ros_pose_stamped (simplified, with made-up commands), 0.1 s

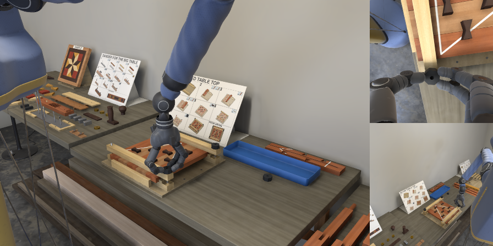R 258 -555 88, 1 0 -100, 80 -60 0, 24, tips 0 -24 157, 15 22 160, -15 22 160. Base. Camera -776 -992 724, 88 31 -37, 32 -95 -2
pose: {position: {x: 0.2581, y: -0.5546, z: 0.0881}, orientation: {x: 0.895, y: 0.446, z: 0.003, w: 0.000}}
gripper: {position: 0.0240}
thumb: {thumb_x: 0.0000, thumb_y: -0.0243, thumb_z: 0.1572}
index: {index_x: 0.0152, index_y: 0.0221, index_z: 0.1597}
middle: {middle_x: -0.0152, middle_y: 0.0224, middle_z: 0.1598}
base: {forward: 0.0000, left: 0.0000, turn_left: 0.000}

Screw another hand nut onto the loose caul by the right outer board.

pose: {position: {x: 0.2581, y: -0.5532, z: 0.0878}, orientation: {x: 0.951, y: 0.311, z: 0.004, w: -0.002}}
gripper: {position: 0.0252}
thumb: {thumb_x: 0.0000, thumb_y: -0.0258, thumb_z: 0.1572}
index: {index_x: 0.0152, index_y: 0.0236, index_z: 0.1597}
middle: {middle_x: -0.0152, middle_y: 0.0240, middle_z: 0.1599}
